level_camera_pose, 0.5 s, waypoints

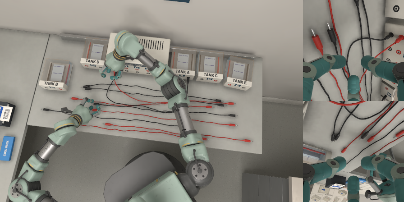R -206 1037 398, -45 86 -24, 2 -26 -97, 25, tips 0 -20 147, 18 10 147, -18 10 146. L -294 1136 270, 27 75 61, -27 -55 79, 26, tips 0 21 147, 18 -10 147, -18 -10 146. Base. Camera 1242, 0 97 25, 100 0 0
R449759350455586476502474403025t500500500i500500500m500500500 L426784317527575561473445579026t500500500i500500500m500500500 B500500500

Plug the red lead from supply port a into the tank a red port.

R448759349455586476502474403025i501500500 Lm499499500 B499496474
